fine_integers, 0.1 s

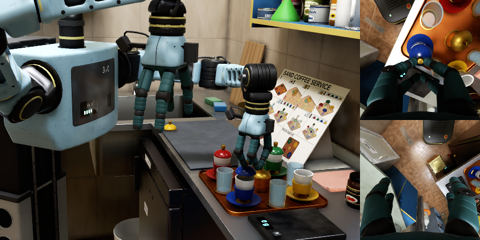R 423 -267 334, 0 0 -100, 0 100 0, 112, tips 19 -66 131, 19 66 131, -19 66 131, -19 -66 131. L 504 118 126, 0 0 -100, 37 93 0, 7, tips 18 13 130, 19 -11 131, -19 -6 130, -19 6 130. Base. Camera 710 -939 526, -35 90 -27, 93 37 3
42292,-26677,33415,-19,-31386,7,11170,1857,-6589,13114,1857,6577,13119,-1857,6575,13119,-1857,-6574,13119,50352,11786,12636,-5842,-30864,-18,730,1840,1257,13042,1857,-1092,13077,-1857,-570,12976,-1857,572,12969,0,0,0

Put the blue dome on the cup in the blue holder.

42286,-26686,33417,-20,-31382,20,11170,1857,-6583,13117,1857,6567,13123,-1857,6567,13123,-1857,-6567,13123,50396,11772,12363,-5840,-30857,-9,0,1850,398,12702,1857,256,12493,-1857,426,12453,-1857,-421,12447,7,-1,-1
